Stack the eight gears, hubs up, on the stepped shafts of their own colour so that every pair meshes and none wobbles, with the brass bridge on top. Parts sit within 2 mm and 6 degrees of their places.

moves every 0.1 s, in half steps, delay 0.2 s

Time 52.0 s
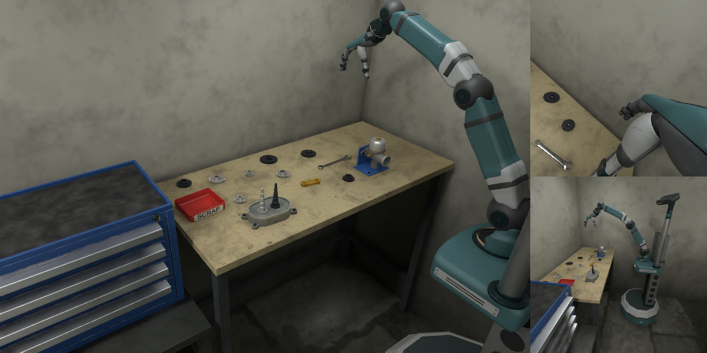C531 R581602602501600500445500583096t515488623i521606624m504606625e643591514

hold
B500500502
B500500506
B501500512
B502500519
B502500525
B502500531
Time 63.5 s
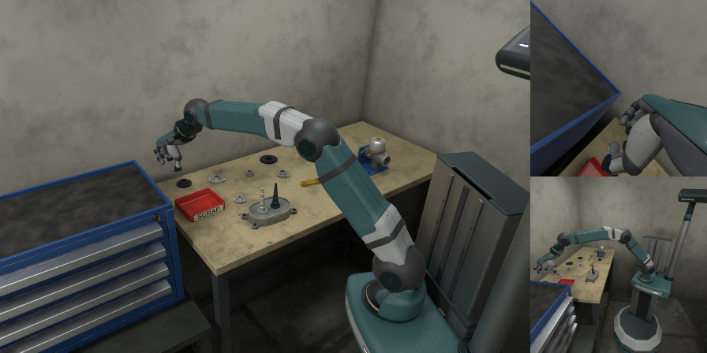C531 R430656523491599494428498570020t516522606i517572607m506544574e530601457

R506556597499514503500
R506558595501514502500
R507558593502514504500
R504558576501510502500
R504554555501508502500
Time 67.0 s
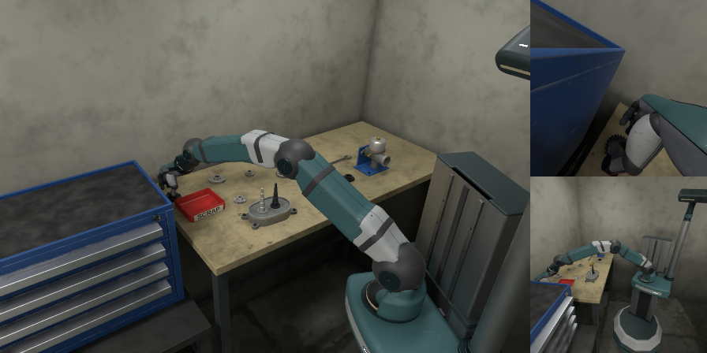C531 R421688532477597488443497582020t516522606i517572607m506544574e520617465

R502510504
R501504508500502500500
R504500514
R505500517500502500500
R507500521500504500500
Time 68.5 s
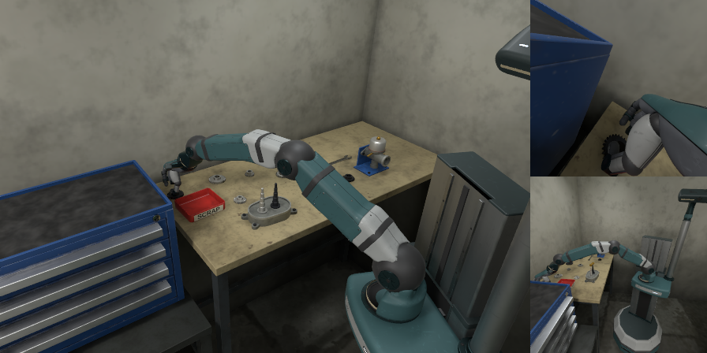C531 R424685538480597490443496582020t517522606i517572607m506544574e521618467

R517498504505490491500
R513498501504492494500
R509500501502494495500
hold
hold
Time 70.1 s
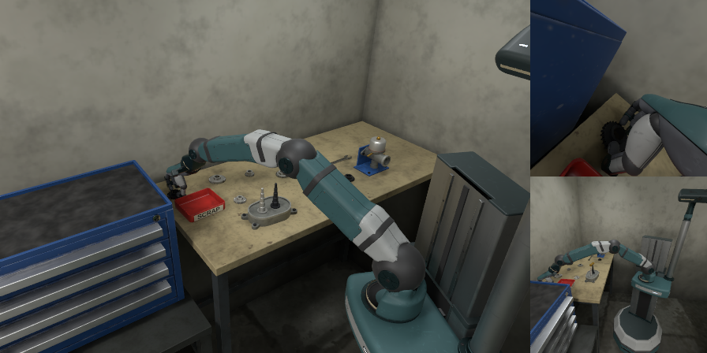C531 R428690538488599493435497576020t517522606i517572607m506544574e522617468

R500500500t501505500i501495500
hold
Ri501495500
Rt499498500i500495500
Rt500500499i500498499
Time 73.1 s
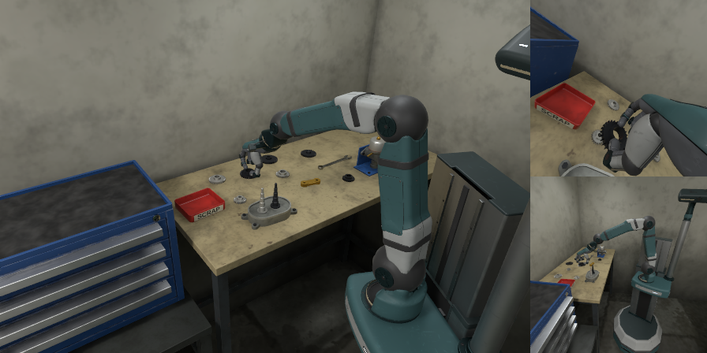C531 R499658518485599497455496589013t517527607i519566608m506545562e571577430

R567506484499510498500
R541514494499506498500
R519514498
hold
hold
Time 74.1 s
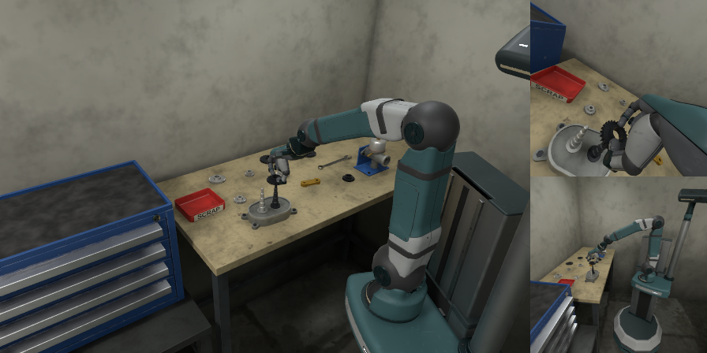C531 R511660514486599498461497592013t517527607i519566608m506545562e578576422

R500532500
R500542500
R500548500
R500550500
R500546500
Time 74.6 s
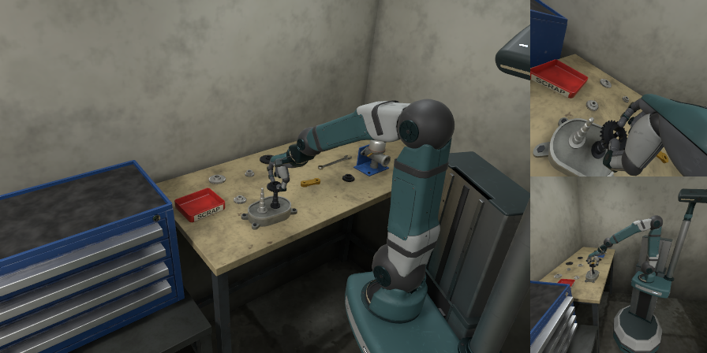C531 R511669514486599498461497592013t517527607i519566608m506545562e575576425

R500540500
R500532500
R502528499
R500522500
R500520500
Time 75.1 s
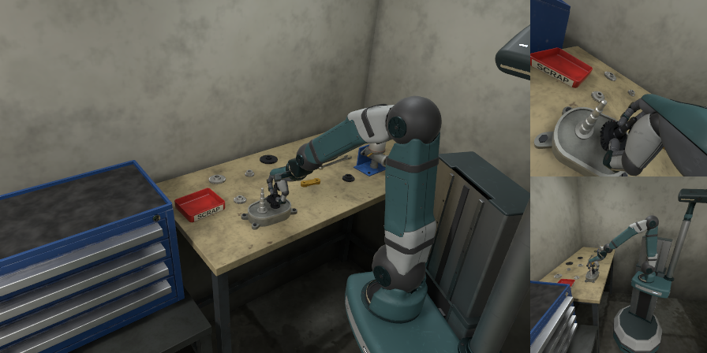C531 R511679514486599498461497592013t517527607i519566608m506545562e572577430

hold
R500502500
Rt503515493i501486494
hold
Rt503511495i501490495
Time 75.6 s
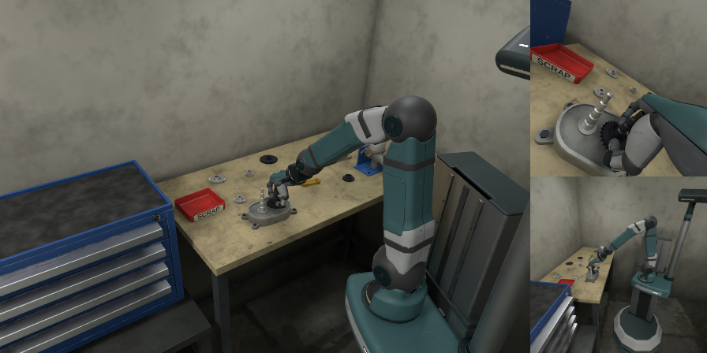C531 R511682514486599498461497592013t517527607i518566608m506545562e571577432

Rt500504498i501496498
Rt499499500i501501500
Rt498497500i501503500
Rt498494500i500505500
Ri500504500
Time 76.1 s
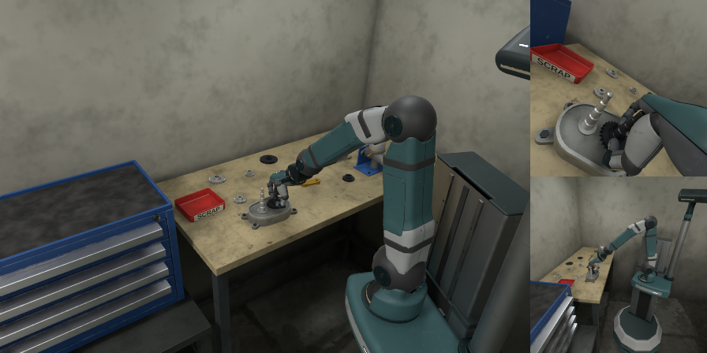C531 R511682514486599498461497592015t518525607i518567608m506545562e571577432

Rt500498500i500503500m500499504
Ri499502500m500498507
Rm500499509
R500492500t500501499
R500478500
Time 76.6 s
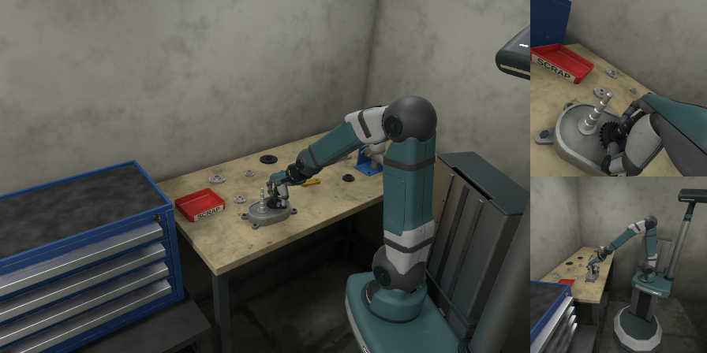C531 R511682514486599498461497592021t517521607i517572608m506543569e571577432

R500458500
R500440500m500500501
R500428500
R501424502m500500501
R503426518500504500500m500500501
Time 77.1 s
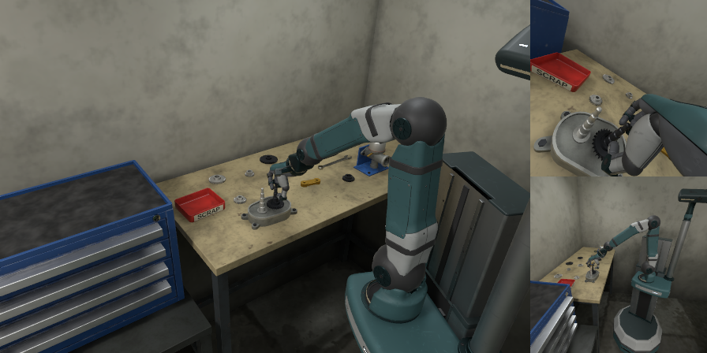C531 R511670514486599498461497592021t517522606i517572608m506543573e575576426

R506436539500506500500m500500501
R509462568500510500500m500500501
R513486592500514500500
R514502605500516500500
R517512606500514500500
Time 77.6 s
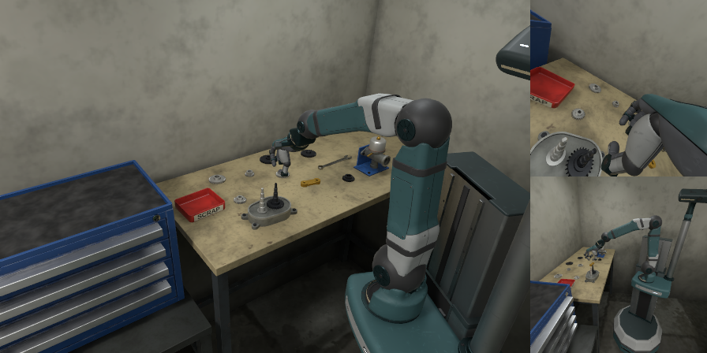C531 R513657527486599498467497594021t517522606i517572608m506543574e574577429

R518528603500512500500
R518544599502512499500
R516556593502510499500
R516562589503508501500
R516566584503508501500
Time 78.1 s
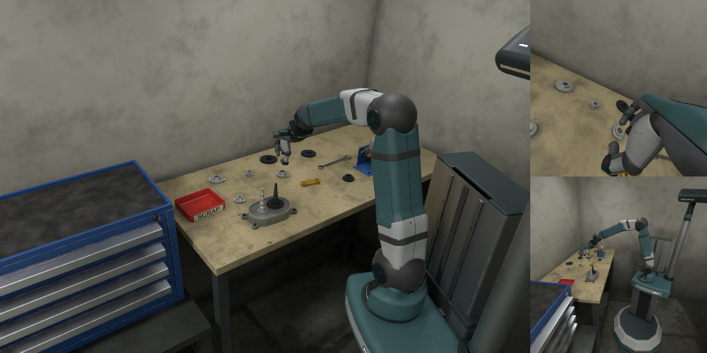C531 R517665553486599499478498598021t517522606i517572608m506543574e566582450

R515566581503508501500
R513562566502506499500
R510558548502504499500
R505544528
R504528514
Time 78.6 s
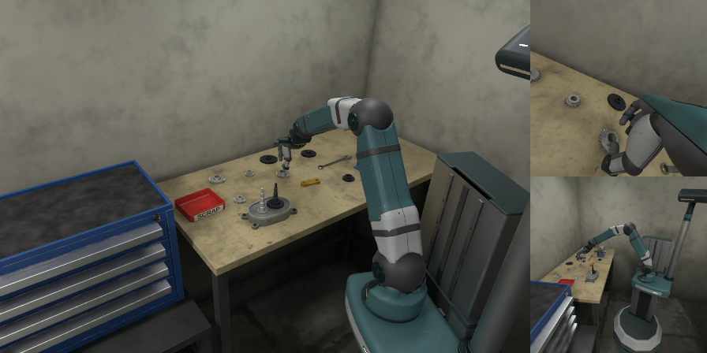C531 R519681571486599500484497599021t517522606i517572608m506543574e562592468

hold
R502504499
hold
hold
R501508502
R501518502
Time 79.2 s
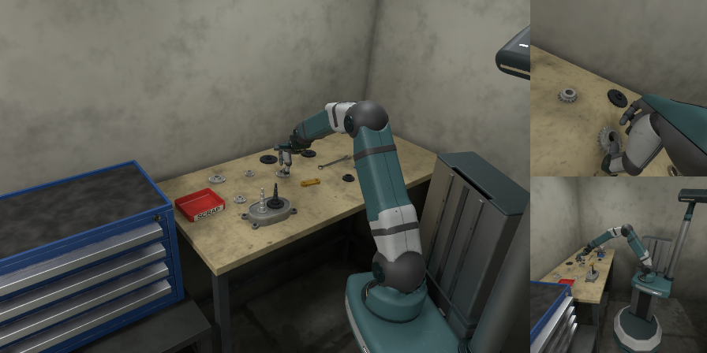C531 R520685573486599501484497599021t517522606i517572608m506543574e561594470

R501524502
R500522500
R500514500
R500506500
R500502500
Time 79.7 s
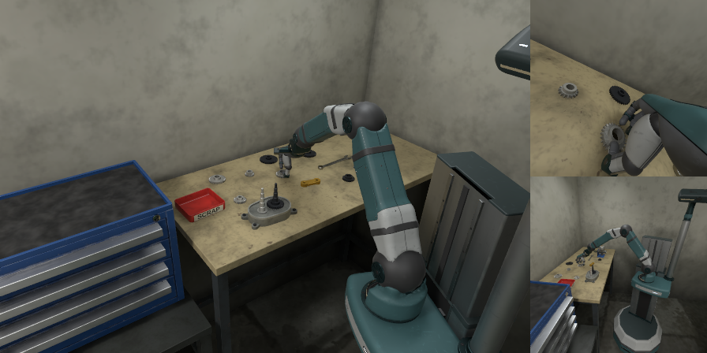C531 R520690573486599501484497599021t517522606i517572608m506543574e561595472

Rt501505500i500495500
hold
Ri500495500
Ri501495500
Rt499499500i500498499
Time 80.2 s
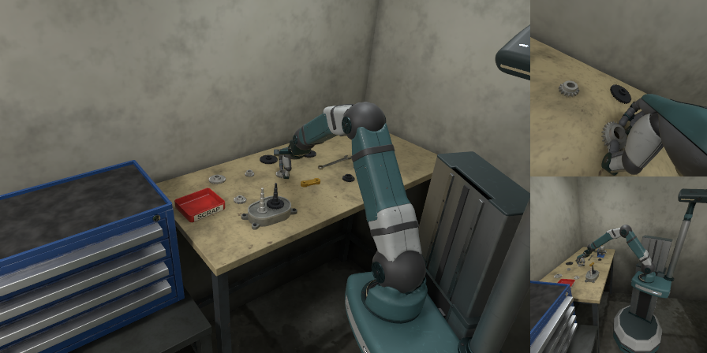C531 R520690573486599501484497599015t517526606i517568608m506543574e561596472

Rt500504498i501493497m500500498
Rt501510496i502489494m500500497
Rt501512495i502488494m500500497
Rt501513495i502486494m500500497
Rt501514495i503486494m500500497
Rm500500497
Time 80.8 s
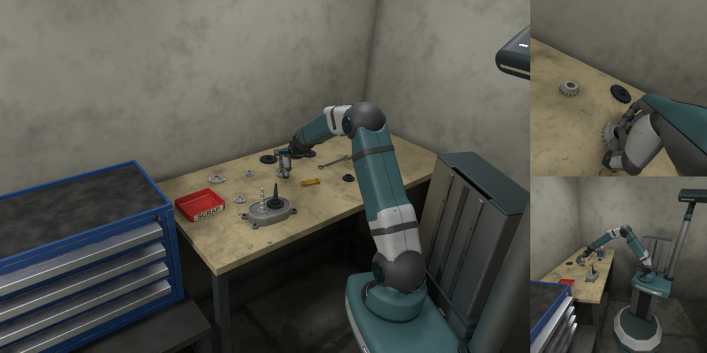C531 R520690573486599501484497599013t518526606i517566608m506543571e561596472

R500492500m500500497
R499482498
R498460496m500500497
R497444488
R489436463500496500500m500500497
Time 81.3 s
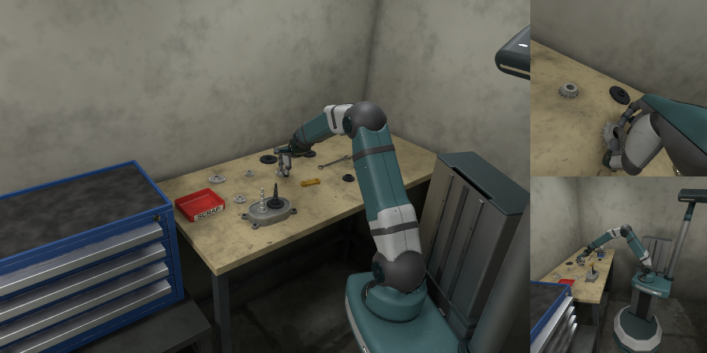C531 R520686573486599501484497599013t518527607i519565608m506544566e561594471

R482438438500494500500
R477438421500492500500
R475440415498490501500m500501499
R474440413497488499500
R471442412499488498500
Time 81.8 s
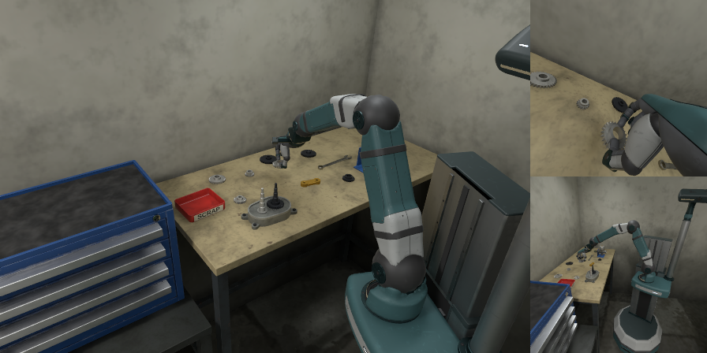C531 R516670558486599501478496598013t518527607i519566608m506544563e564585455

R472450410500488500500
R470460404498486501500
R468474399497484499500
R467488397497482499500
R465496397500482500500
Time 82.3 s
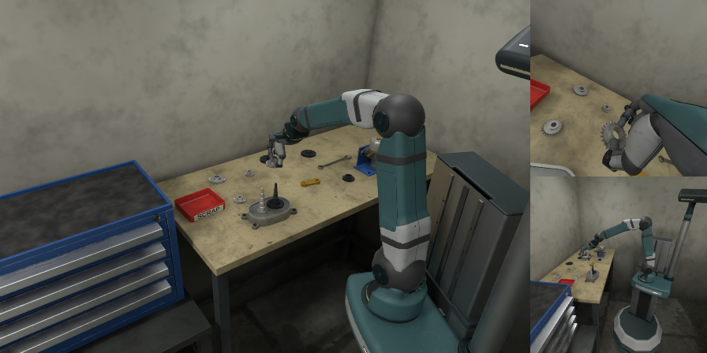C531 R509659534486599499467497594013t518527607i519566608m506545563e570578436

R466498399498482501500
R471500410498484501500
R476504428498486501500
R482510453498490501500
R490514476
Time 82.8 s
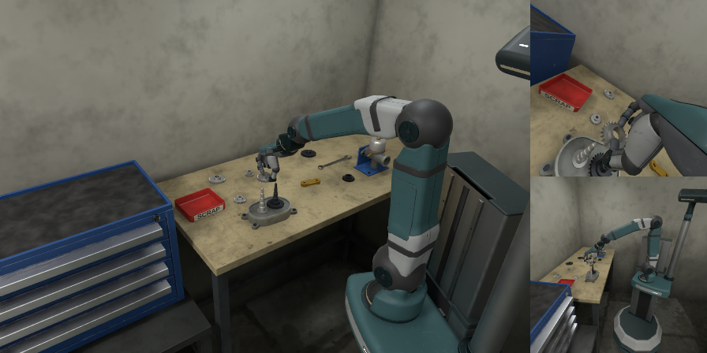C531 R502658511486599497453496588013t518527607i519566608m506545563e577576423

R493512490
hold
hold
hold
R500506500
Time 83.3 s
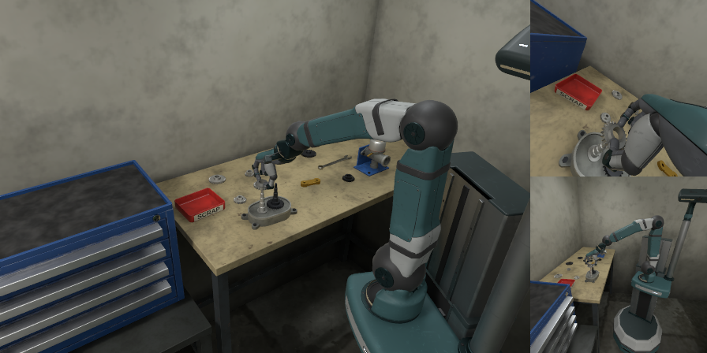C531 R501661507486599496452497588013t518527607i519566608m506545563e577576423

R500516500
R501532502
R501544502
R500548500t501514493i501486493
R502548499
R502544499
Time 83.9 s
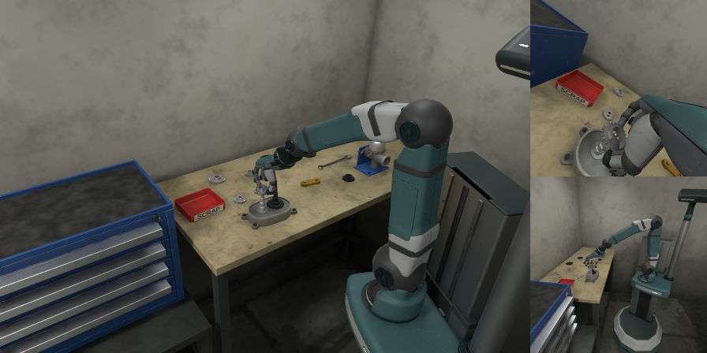C531 R501668508486599496452497588013t518527607i519566608m506545563e574576426

R500540500
R500534500
R500526500
R500522500
R500518500
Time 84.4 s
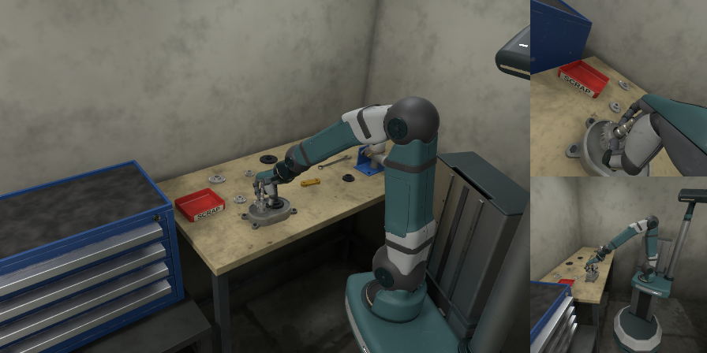C531 R501678507486599496452497588013t518527607i517566608m506545563e571577430

hold
hold
hold
hold
R500500500t500507497i501493497
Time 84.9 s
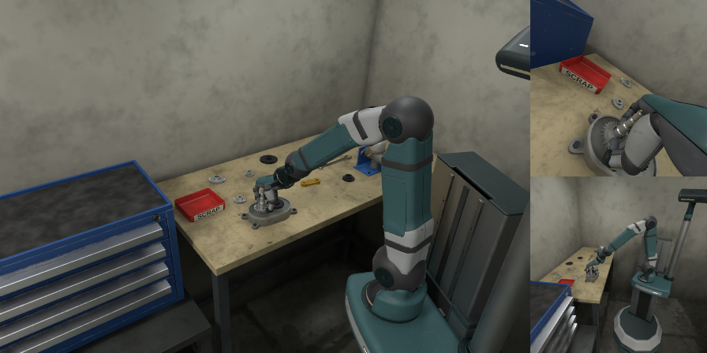C531 R501681507486599496452497588013t518527607i517566608m506545563e570577432

Rt500500499i500499500
Rt500498500i500502500
Rt500495500i500504500
Rt499494501i499507499m500499503
Rt498497500i499505499m500500506
Rm500500506
Rm500500506
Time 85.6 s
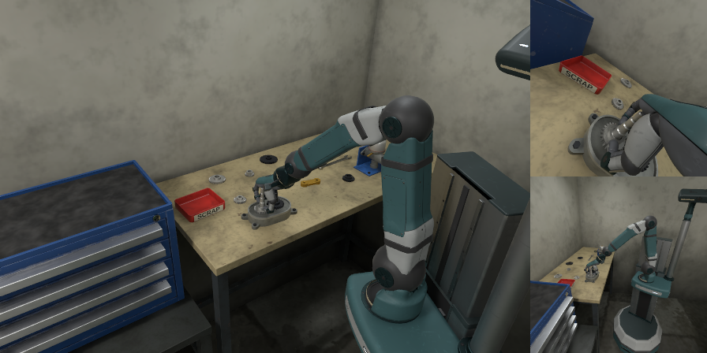C531 R501681507486599496452497588021t518521607i517571608m506544564e570577432

R500494500i500499500m500500505
R500484500m500500505
R500466500m500500503
R501444502
R500426500
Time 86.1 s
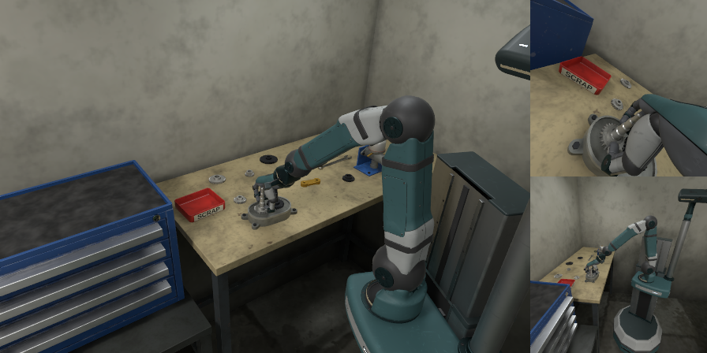C531 R501679507486599496452497588021t516522607i517572608m506544573e571577430

R500418500
R490424513t500502500i500499500
R473438538t501504499i501496499m500500498
R455462563t500502500i500498500m500499500
R441484581500500500500t500504499i500496499m500500498
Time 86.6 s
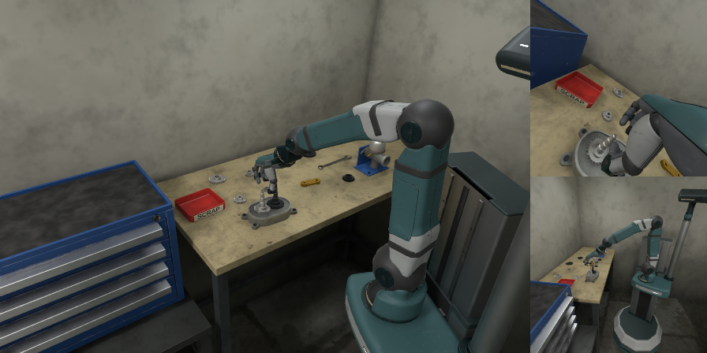C531 R499659511486599496452497588019t517523606i517570607m506544574e575576425

R434500591t500499500i500501500m500500501
R433508594
R434520591501502502500i500502501
R437534587m500500501
R438550585
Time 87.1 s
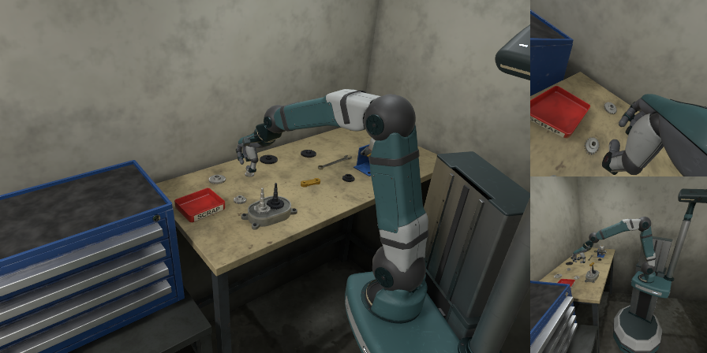C531 R484658531487599496452498588017t517524606i517569607m506544574e559582446

R441558581
R442562579
R442562579
R450564571
R461564556
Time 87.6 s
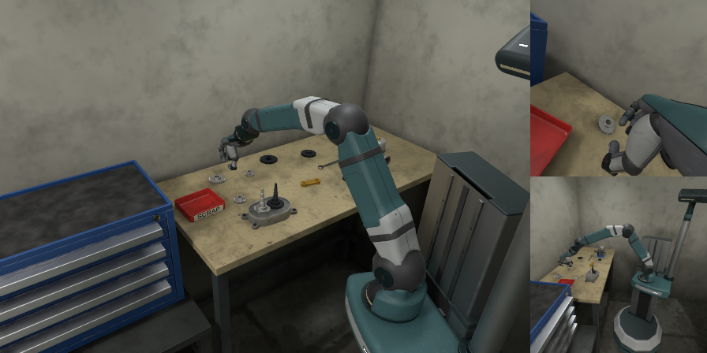C531 R469671552487599496453498588018t517523606i517570608m506544574e543598466

R474554537
R484540520
R493522509501500502500
hold
R500502500
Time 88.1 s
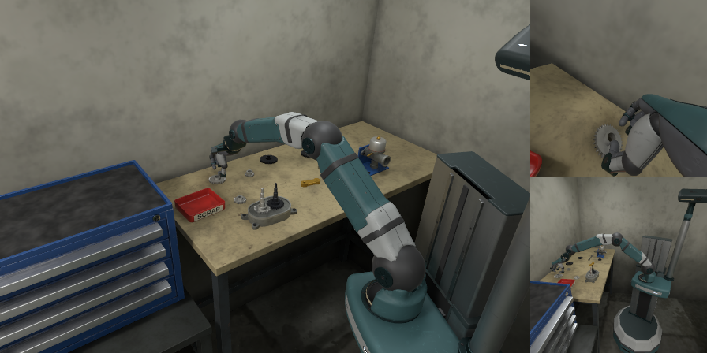C531 R461684563487599496453497588018t517523606i517570608m506544574e537609475

hold
hold
R500508500
R500518500
R500524500
R500520500
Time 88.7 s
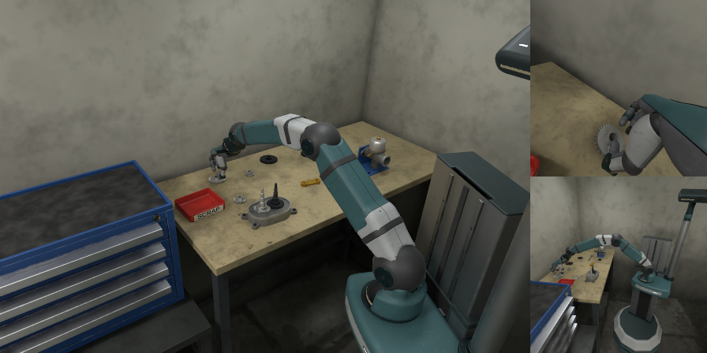C531 R461686563486599496453497588018t517523606i517570608m506544574e536610475

R502514499
R500508500
hold
hold
Rt500505500i500495500
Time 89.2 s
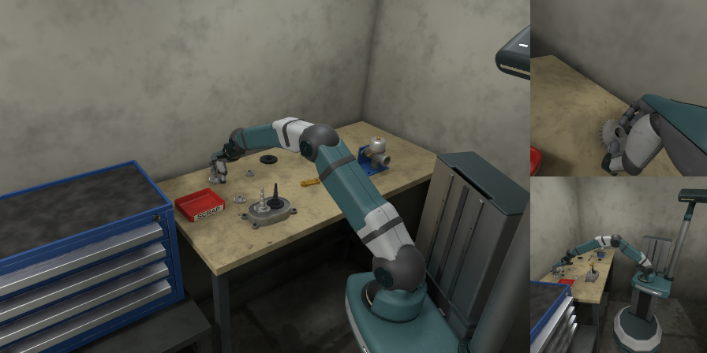C531 R461690563486599496453497588018t517523606i517570608m506544574e536611476

hold
Ri500495500
hold
Rt500500499i500497498
Rt501506498i502491496m500500497
Rt502512495i503486493
Rt502513495m500500497
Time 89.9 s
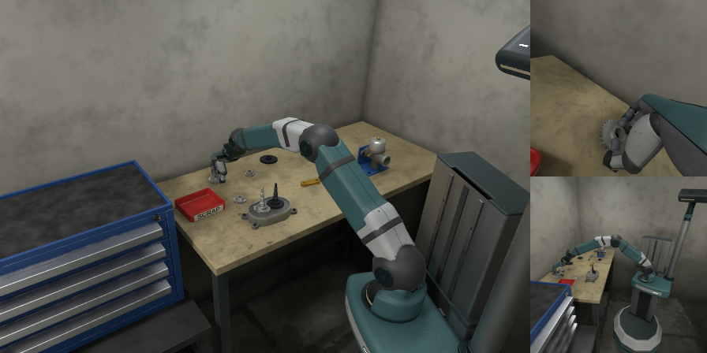C531 R460690563487599496453497588012t517527606i518565607m506543574e536611476

R500498500t501515494i502485493m500500497
R500492500t501511496i501488495m500500497
R502480499t500507498i501492497m500500497
R503462497m500500497
R509446490m500500497
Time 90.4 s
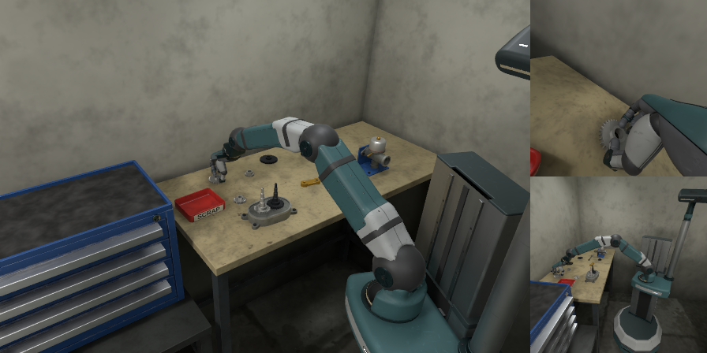C531 R461689563487599496453497588011t517528607i518564608m506544569e536610475

R523438468t501508496m500500497
R539438444t501509496i502491496m500500497
R550442429t501511495i502489495
R553444425t501512494i502487494m500501498
R553446425t501514493i502486493
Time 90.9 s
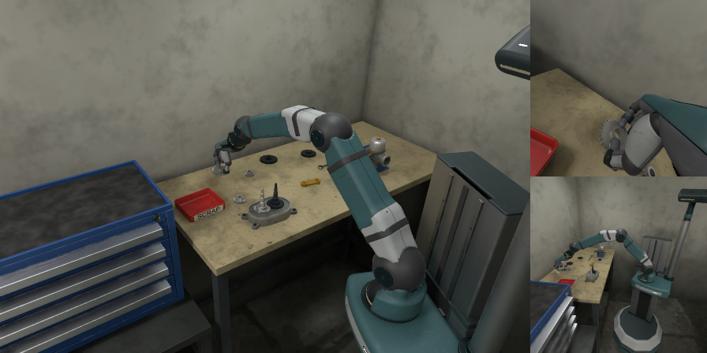C531 R468674553486599497453496588011t517528607i518564608m506544564e544597465

R555446425t502515492i503485492m500501499
R556450422
R555454420499498498500
R558466417
R562478415
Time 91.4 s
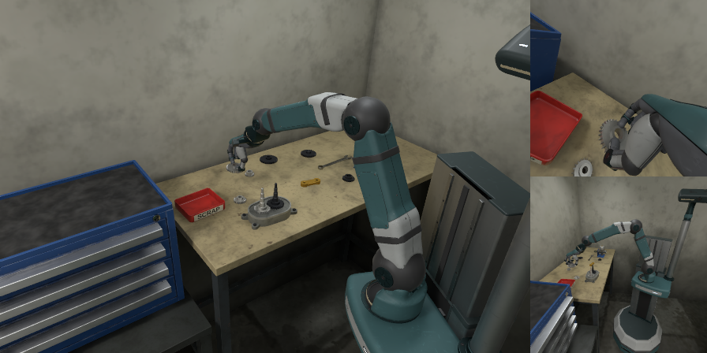C531 R482661534486599497453496588011t517528607i518564608m506545563e558582446

R561490413
R558496417
R551500426499498498500
R542502441
R526510463
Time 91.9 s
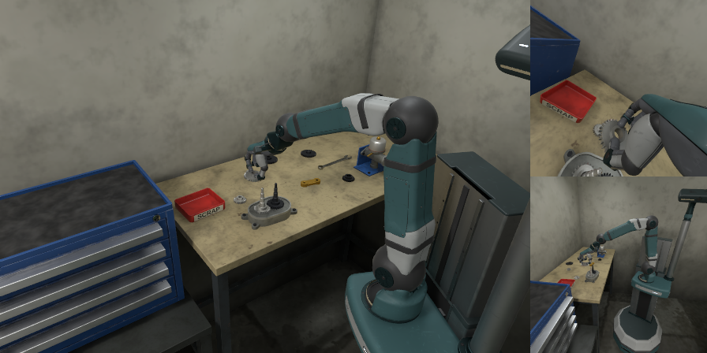C531 R497658513486599497452496588011t518528607i518564608m506545563e574577427

R512514482
R504512494
hold
hold
hold
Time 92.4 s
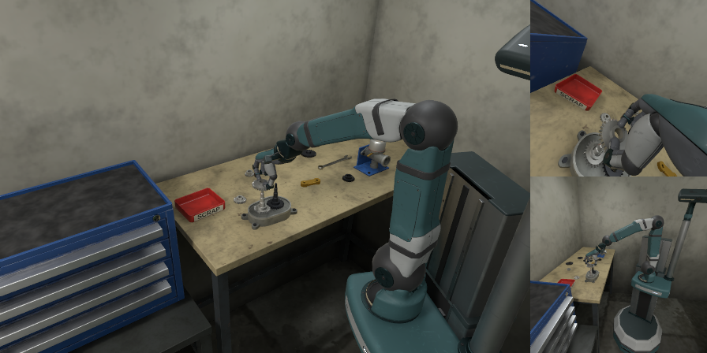C531 R501660507486599496451497587011t518528607i518564608m506545563e577576423

R495506498
R494514496500498500500
R494530496
R497544499
R500550500
R500548500
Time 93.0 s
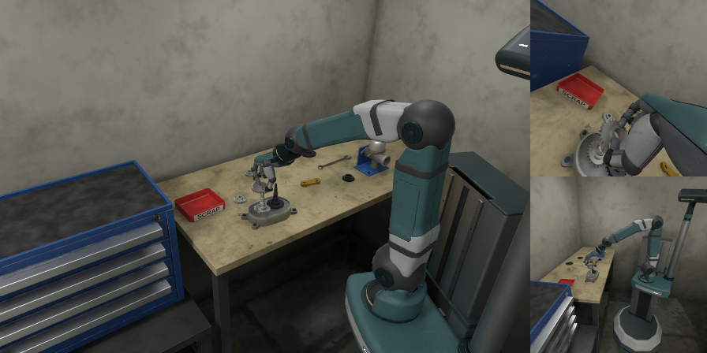C531 R500665507486599496450497587011t518528607i518564608m506545563e575576425

R499540498
R497532499
R498526501
R498520501
R498514501
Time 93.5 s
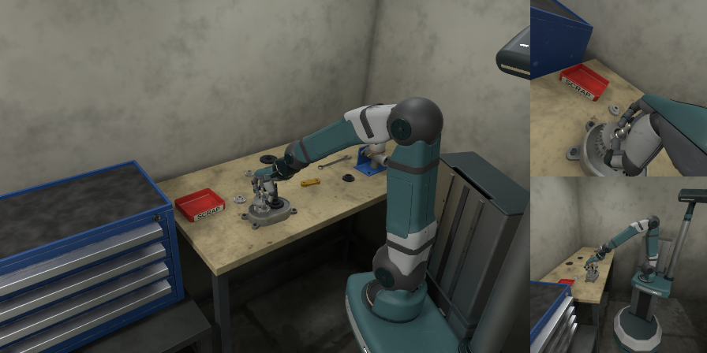C531 R500675507486599496451497587011t517528606i518564608m506545563e572577429

hold
hold
hold
R498510501t501508497i501492497
Rt501500500i500499500m500500501
Rt500498500i500502500m500500501
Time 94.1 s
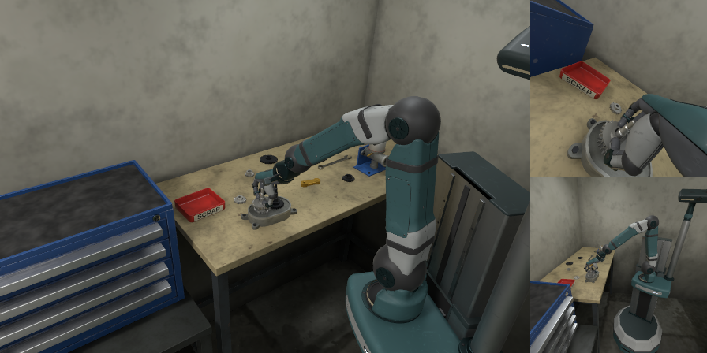C531 R500677507486599496451496587011t517528606i518564608m506545562e571577429

Rt500495502i500504500m500500501
Rt499495500i500505500m500500501
Rt499497500
hold
hold
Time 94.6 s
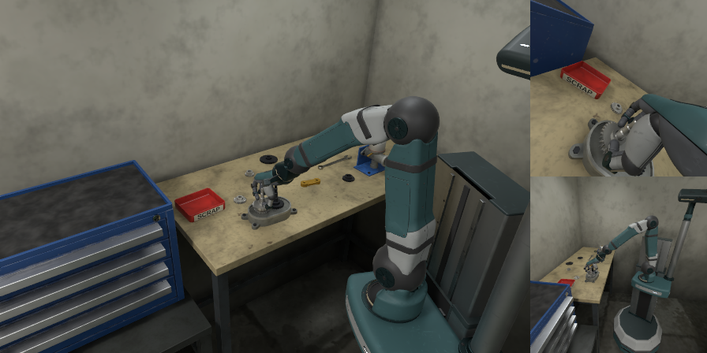C531 R500677507485599496451496587018t517524607i518569608m506545561e571577430

R501498502
R502488504
R502468504m501499501
R502442504
R512426508m502499500
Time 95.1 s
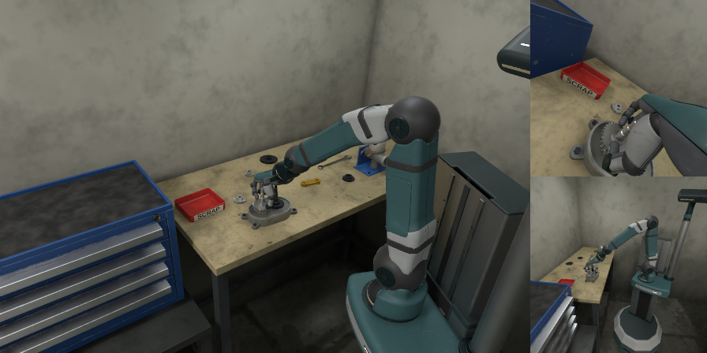C531 R500676506484599495452497588019t516523607i518570608m505546562e572577428

R513412514505498496500i499501500m502499500
R543430534502508495500m500499505
R568456554501518497500m499500507
R584480564499524498500i500500499m499501507
R592494569499528498500m500500506
